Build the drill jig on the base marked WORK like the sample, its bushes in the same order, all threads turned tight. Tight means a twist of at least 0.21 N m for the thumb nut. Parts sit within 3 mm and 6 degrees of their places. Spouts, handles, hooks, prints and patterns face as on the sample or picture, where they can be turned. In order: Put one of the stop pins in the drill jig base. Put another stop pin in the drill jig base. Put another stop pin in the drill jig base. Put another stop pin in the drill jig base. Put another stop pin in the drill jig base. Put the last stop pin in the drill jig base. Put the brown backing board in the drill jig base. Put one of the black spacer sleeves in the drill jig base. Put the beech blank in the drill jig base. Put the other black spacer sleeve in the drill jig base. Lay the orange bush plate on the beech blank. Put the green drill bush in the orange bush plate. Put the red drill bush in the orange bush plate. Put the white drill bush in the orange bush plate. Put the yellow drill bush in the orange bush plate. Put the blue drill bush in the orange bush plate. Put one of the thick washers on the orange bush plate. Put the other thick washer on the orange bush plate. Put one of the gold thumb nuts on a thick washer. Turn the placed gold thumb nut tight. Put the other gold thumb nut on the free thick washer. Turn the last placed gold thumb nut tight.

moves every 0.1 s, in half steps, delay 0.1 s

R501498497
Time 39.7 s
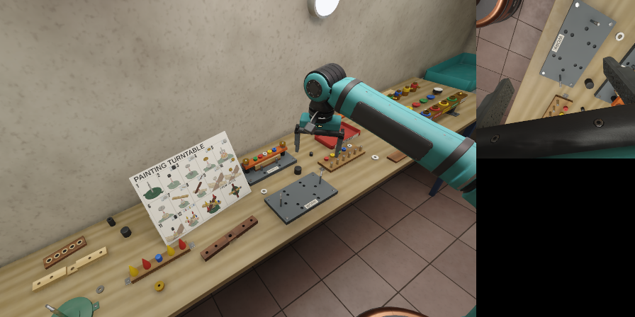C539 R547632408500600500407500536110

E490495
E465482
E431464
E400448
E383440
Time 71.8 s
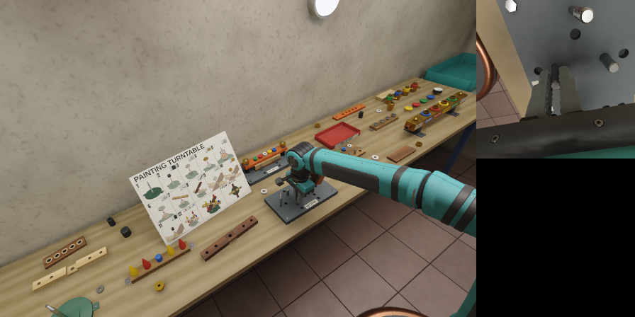C539 R538702419500600500450500587010

R499520497
R502520497
R501520498
hold
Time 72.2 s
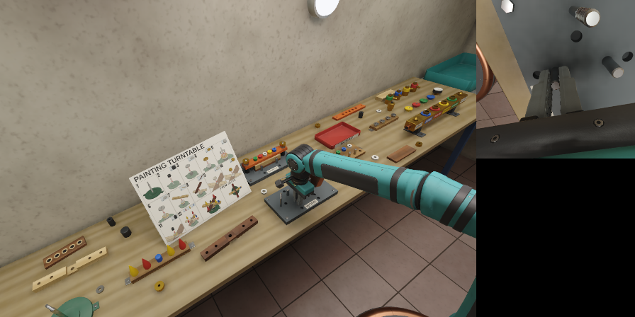C539 R538705419500600500450500587010

hold
R501504498
R501498498
R501496498
hold
R501496498502500501500
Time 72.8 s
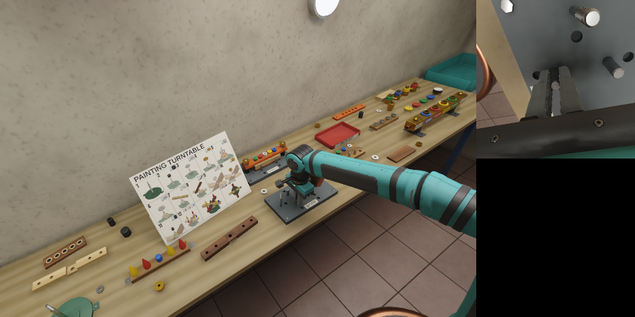C539 R538705419500600499450501587010

hold
hold
R499496497502500501515
hold
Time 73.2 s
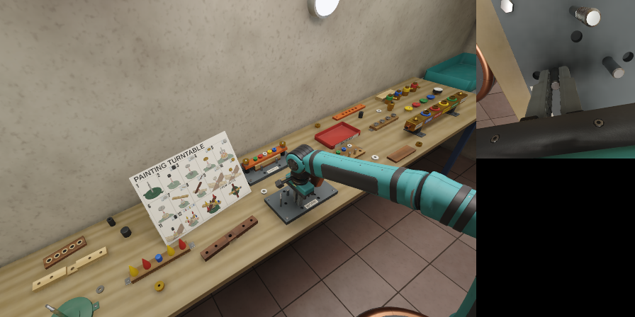C539 R538705419500600500450500587023

hold
R502498497
hold
hold
R501494498
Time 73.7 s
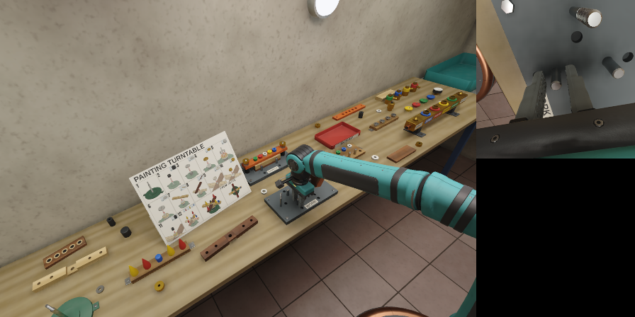C539 R538705419499600500450500587025

R501486498
R501472498
R504446500
R510424506
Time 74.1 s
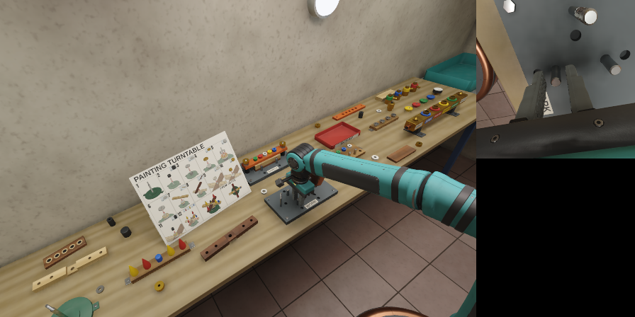C539 R538701419499600500450500587025

R532414525
R554416547
R577434567
R588454579
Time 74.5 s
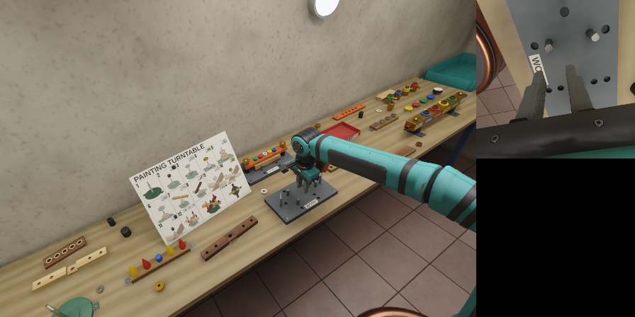C539 R546687426499600500450499587025

R594474585
R598484587
R598490589501500498500
R599490588
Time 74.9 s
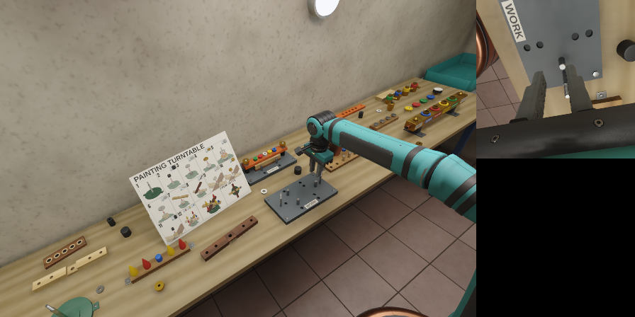C539 R562683441499600500450500587025

R598492589
R598492587
R598492587
R598494587
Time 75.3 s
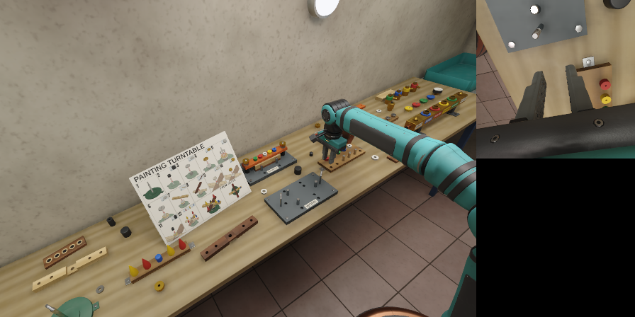C539 R580682457499600500450500587025

R598498589
R597506588
R592520581
R581536572
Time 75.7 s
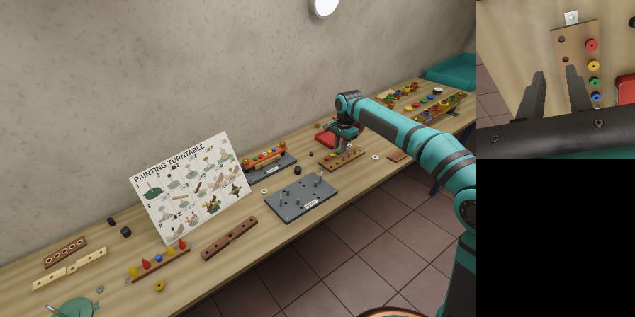C539 R596683473499600500450500587025

R559550550
R536558530
R515550511
R506534501
